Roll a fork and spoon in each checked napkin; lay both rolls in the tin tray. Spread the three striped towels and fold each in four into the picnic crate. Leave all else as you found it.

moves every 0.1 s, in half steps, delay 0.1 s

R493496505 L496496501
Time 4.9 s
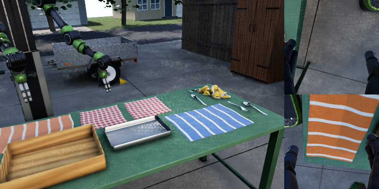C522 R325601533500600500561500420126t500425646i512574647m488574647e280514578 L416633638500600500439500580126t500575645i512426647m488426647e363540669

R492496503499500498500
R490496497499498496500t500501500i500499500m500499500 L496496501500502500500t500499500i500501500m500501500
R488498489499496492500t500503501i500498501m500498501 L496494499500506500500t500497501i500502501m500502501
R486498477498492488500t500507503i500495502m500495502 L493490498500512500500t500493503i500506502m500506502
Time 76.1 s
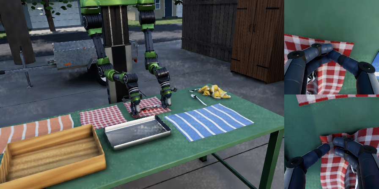C522 R479654564499600502462498593005t500489643i512511645m488511645e422601649 L531654584499600502538503407000t500502638i512494642m488495642e511601685

R498498507t500514493i500488495m500488495 L496498508t500509507i500495505
R498498507t500509496i500492497 L496498508t500507504i500496502m500497502
R498498507i500493498m500493498 L496498508t500494497i500505498m500505498
R496500508t500508497 Lt500498501i500503501m500504501
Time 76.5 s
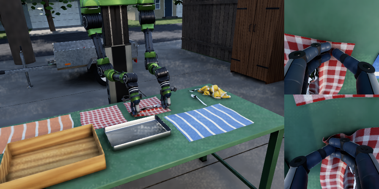C522 R479654565499600502462498593000t500498639i512504643m488504642e422601649 L530654585499600502538503407001t500510644i512490646m488492646e510602685

Ri500492497m500492497 L498498505m500502501
Rt500509496m500492497 Lt500501503i500501502m500502502
Ri500491496m500491496 Lt500497501i500504500m500504500
Rt500509495 Lt500496500i500505500m500505500
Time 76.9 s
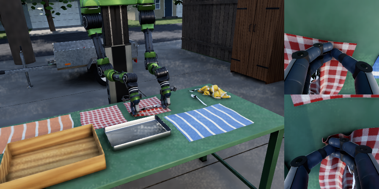C522 R478654565499600502462498593000t500498640i512504643m488504643e421602650 L530654586499600502538503407000t500507645i512494647m488495647e510602686

Rt500510495 Lt500495500i500505500
Lt500496499i500503499m500504499
Lt500488494i500509495m500511495
Ri500491496m500491496 L501498502t500490494i500508495m500509495
L503490501497500499500t500497497i500501498m500502497
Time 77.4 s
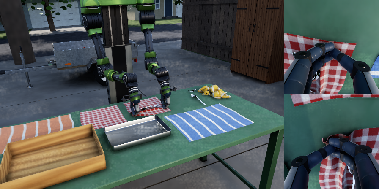C522 R478654565499600502462498593000t500499640i512504643m488503643e421602650 L530653586499600502538503407000t500505646i512497647m488497647e510602686

L504484499t500506500i500494500m500494499
Ri500490496 L504484499t500509501i500491501m500490500
L504488501497500499500t500509501i500492501
Rm500490496 Lt500508501i500492501m500491501
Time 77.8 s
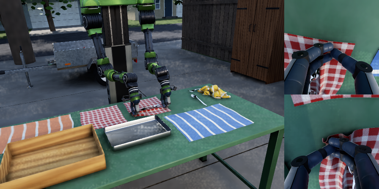C522 R478654565499600502462498593000t500499640i512503644m488503644e421602650 L530652585499600501538501407000t500508645i512493646m488494646e510602686

Rt500510495 L503496501t500507500i500493500m500493500
Lt500506500i500493500m500493500
Ri500490495 L500496500t500506500i500493500m500493500
Rt500511494m500490495 L500496500t500506500i500493500m500494500
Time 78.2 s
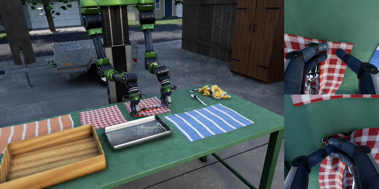C522 R478654565499600502462498593000t500498641i512503644m488503644e421602650 L531651585500600500538501407016t500518646i512484647m488484646e510602687

L501496502t500507500i500493500m500493500
Lt500506500i500494500m500494500
L501498502t500506500i500494500m500493500
L501498502
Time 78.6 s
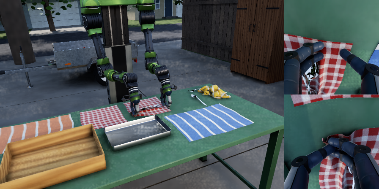C522 R478654565499600502462498593000t500498641i512503644m488503644e421602650 L531651585500600500538501407032t500525646i512476647m488476646e510602686

Li500497500
hold
Lt500502500i500498500m500498500
hold
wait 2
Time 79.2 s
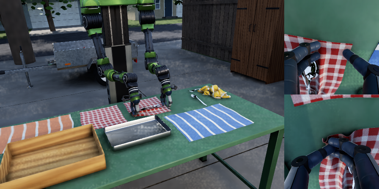C522 R478654565499600502462498593000t500498641i512503644m488503644e421602650 L531651585500600500538501407043t500531646i512471647m488470647e510602686

L500502500
L500508500
L500514500
L499520503
L499518503
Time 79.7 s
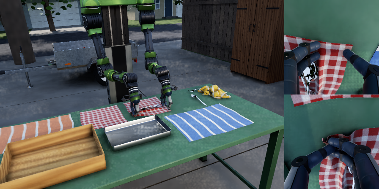C522 R478654565499600502462498593000t500498641i512503644m488503644e421602650 L531652585500600501538501407043t500531646i512471647m488470647e510602686

hold
hold
hold
R500498500
L499504503500500500500t500501500
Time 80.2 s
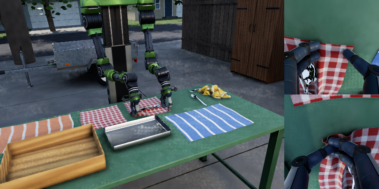C522 R478654565499600502462498593000t500498641i512503644m488503644e421602650 L531654585500600500538500407043t500530645i512470647m488470646e510602686

Lt500499500
Lt500496499i500503499m500503499
Lt500492498i500506499m500506499
Lt500490498i500508499m500508499
Lt500491498i500508499m500508499
L499502504t500493498i500507499m500507499
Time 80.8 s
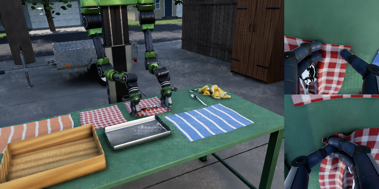C522 R478654565499600502462498593000t500498641i512503644m488503644e421602650 L531654585500600500538500407032t500524644i512475645m488474646e510602687

Lt500496500i500504500
Lt500501501i500500501m500501501
L499500503t500506502i500496501m500497501
Lt500507503i500495502m500496502
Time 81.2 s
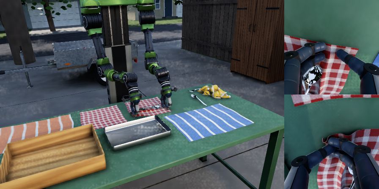C522 R478654565499600502462498593000t500498641i512503644m488503644e421602650 L531654585500600500538500407020t500518643i512481645m488480645e510602687

L498502505t500506502
L498502505t500503502i500497502
Lt500503501
Lt500503501
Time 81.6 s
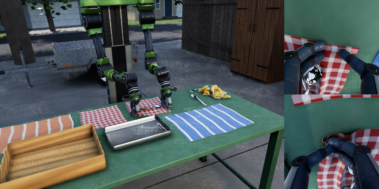C522 R478654565499600502462498593000t500498641i512503644m488503644e421602650 L531654585500600500538500407026t500522645i512478646m488479646e510602687

Lt500501501i500499501m500499501
Lt500497500i500502500m500502500
L498504505t500493498i500505499m500505499
Lt500492498i500506499m500506499
Li500505499m500505499
hold
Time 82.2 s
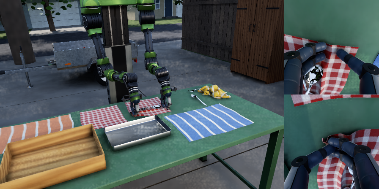C522 R478654565499600502462498593000t500498641i512503644m488503644e421602650 L531654586500600500538500407017t500517644i512483646m488482646e510602687

Lt500499500
Lt500501501i500500501m500500501
Lt500502501
Li500499501m500499501
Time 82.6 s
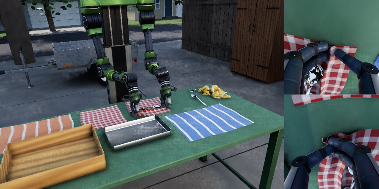C522 R478654565499600502462498593000t500498641i512503644m488503644e421602650 L531654586500600500538500407012t500514644i512485645m488484645e510602687

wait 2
L502500499t500502501i500498501
L503500497t500504501i500496501m500497501
L504500494t500509501i500492501m500492501
L504500492t500506501i500495501m500495501
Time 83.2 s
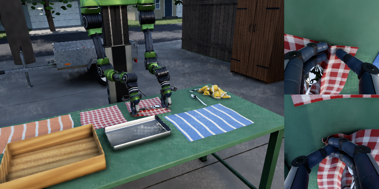C522 R478654565499600502462498593000t500498641i512503644m488503644e421602650 L531654585500600500538500407017t500517645i512483646m488483646e510602687

L502500493t500510500i500490500m500490500
L502500495t500507500i500493500m500493500
Lt500510500i500490500m500491500
L501500497t500508501i500492501m500493501
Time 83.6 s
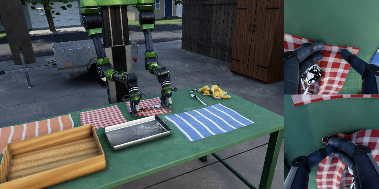C522 R478654565499600502462498593000t500498641i512503644m488503644e421602650 L532654584500600500538500407034t500526645i512475646m488475646e511602686

L501500497
L501500497503500501500t500502500i500497500m500498500
L502502499505500502500t500493498i500505499m500505499
L500502500508500504500t500487497i500510498m500510498
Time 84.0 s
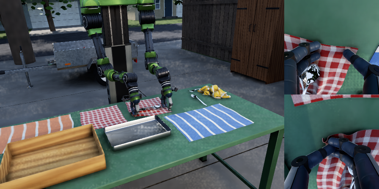C522 R478654565499600502462498593000t500498641i512503644m488503644e421602650 L532654583499600501538501407043t500530645i512470646m488471646e511601685

Lt500484496i500513497m500512497
Li500510498m500509498
Lt500496500i500505500m500505500
Lt500501502i500501501m500501501
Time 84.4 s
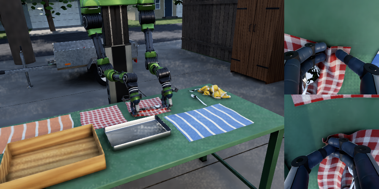C522 R479654565499600502462498593000t500498641i512503644m488503644e421602650 L532654583498600504538504407015t500515641i512483644m488482644e511601683

Lt500512504i500491503m500491503
Lt500514503i500490502m500490502
Lt500515503
Lt500512502
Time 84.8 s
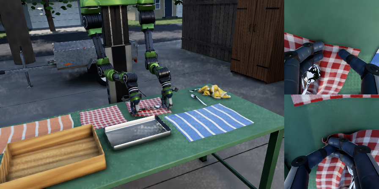C522 R478654565499600502462498593000t500498641i512503644m488503644e421602650 L532654583498600504538504407031t500524644i512476646m488476646e511601683

Lt500510502
hold
L501504502502500499500
Lt500504501
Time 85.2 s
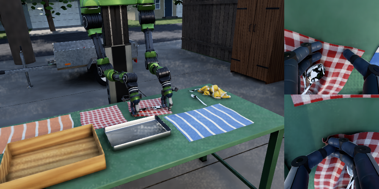C522 R478654565499600502462498593000t500498641i512503644m488503644e421602650 L532653583498600503538504407040t500531646i512473646m488473647e511601683

Lt500498500i500501500m500501500
L499504503t500496499i500503499m500503499
L498504505t500496500i500503500m500503500
L498504507503500501500t500497500i500502500m500502500
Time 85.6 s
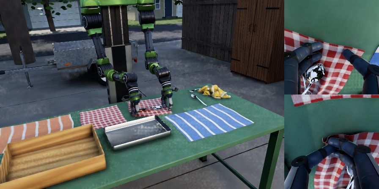C522 R478654565499600502462498593000t500498641i512503644m488503644e421602650 L532653583499600504538504407037t500529645i512475646m488475646e511601683

L496504508t500493498i500504499m500505499
L496504508t500499500i500500501m500500501
L496504508503500501500t500496500i500503500m500503500
Lm500501501
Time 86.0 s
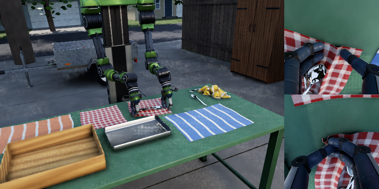C522 R478654565499600502462498593000t500498641i512503644m488503644e421602650 L532654584498600504538504407031t500525644i512477646m488477646e511601683

L498502507503500501500t500500501i500501500m500502500
L498502507t500495499i500505499m500505499
L496504508503500501500t500497501i500503501m500503500
Li500503500
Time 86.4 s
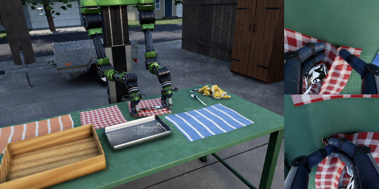C522 R478654565499600502462498593000t500498641i512503644m488503644e421602650 L532654584498600505538505408024t500522644i512480646m488481646e511601683

L496502506503500501500t500501500i500500501
L498504505t500495499i500505499m500506499
Lt500498499i500502499m500502499
Lt500493498i500505498m500505498
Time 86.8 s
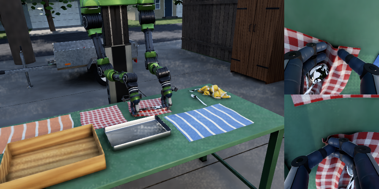C522 R478654565499600502462498593000t500498641i512503644m488503644e421602650 L531654585498600506538506408018t500519644i512483646m488484646e511601683

L499502504t500501502i500498501m500497501
Lt500503502i500497501m500497501
Lt500505503
Lt500503502i500500501m500500501
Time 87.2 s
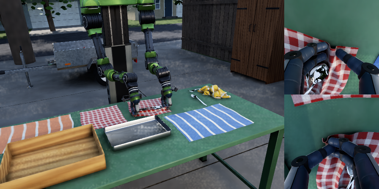C522 R478654565499600502462498593000t500498641i512503644m488503644e421602650 L531654585498600506538506408016t500516645i512483646m488483646e511601683

Lt500500501i500502500m500502500
L499504503t500494498i500506498m500506498
L498504505503500501500t500499500i500502499m500501499
Lt500496499i500504499m500504499
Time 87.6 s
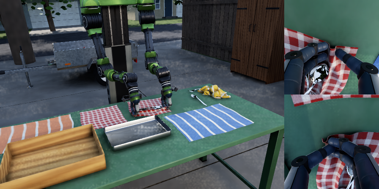C522 R478654565499600502462498593000t500498641i512503644m488503644e421602650 L531654585498600506538506408011t500514644i512486646m488486646e511601683

L498502507t500499501i500502501m500502501
L498502507503500501500t500498501i500503501
Lt500498502i500503501m500503501
L498502507t500499500i500502499m500502499
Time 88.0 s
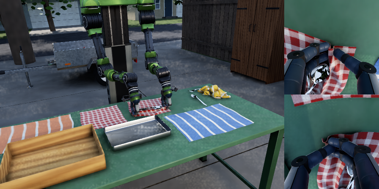C522 R478654565499600502462498593000t500498641i512503644m488503644e421602650 L531654586497600507538507408006t500511644i512488647m488488646e511601683

Lt500493497i500507497m500507497
Lt500488494i500511496m500511496
Lt500488494i500510496m500510496
Lt500491496m500508497
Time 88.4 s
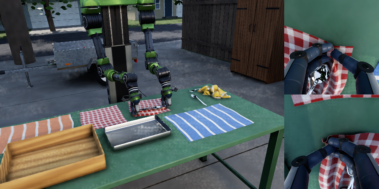C522 R478654565499600502462498593000t500498641i512503644m488503644e421602650 L531654586497600508538508408000t500506643i512493645m488493645e511601683

L499498503
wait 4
R499492504497500499500 L499492503497500499500
R499486504495500498500 L497486503495500498500
R498482507493500498500 L495480504490500495500
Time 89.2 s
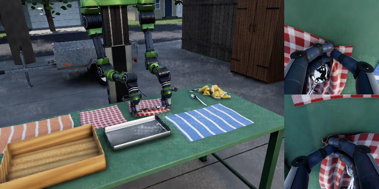C522 R478654565499600502462498593000t500498641i512503644m488503644e421602650 L531654586497600507538508408000t500506643i512494645m488493645e511601684

R498480507492500496500 L495480504488500496500
R498480507492500496500 L495480504488500496500
R498480507492500496500 L497480503490500495500
R498480507492500496500 L497480503490500495500
